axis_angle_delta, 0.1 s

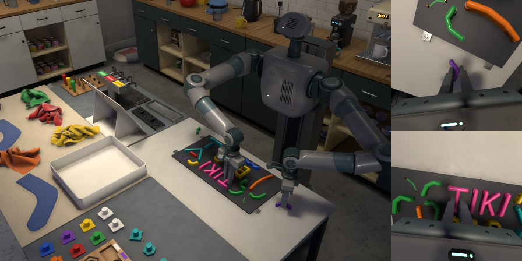R 562 70 22, 3 -5 -100, 0 -100 5, 13. L 479 337 16, -1 0 -100, -83 -56 0, 18. Base. Camera 1480 905 1171, -54 -62 -57, -75 66 -1

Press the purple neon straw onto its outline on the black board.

right position: 0.0 0.0 -0.1; rotation: -0.77 0.64 -0.05 0.1; gripper: 2.5
left position: 0.0 0.0 -0.1; rotation: 0.43 0.89 -0.16 0.1; gripper: 0.6
base: 0.0 0.0 0.0
